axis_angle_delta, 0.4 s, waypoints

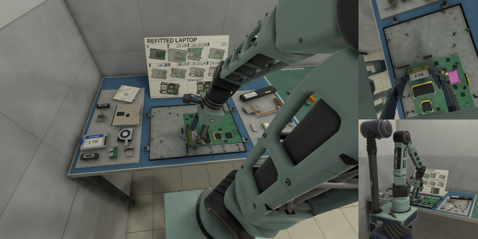R 309 32 890, 0 24 -97, 100 -2 0, 70. Base. Head -6 52. Camera -5 127 1398, 61 -6 -79, -10 -99 0

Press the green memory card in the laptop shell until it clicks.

position: 0.0 -0.4 0.2; rotation: -1.00 0.00 0.00 10.0
base: 0.0 0.0 0.0
head: 0.5 -0.4
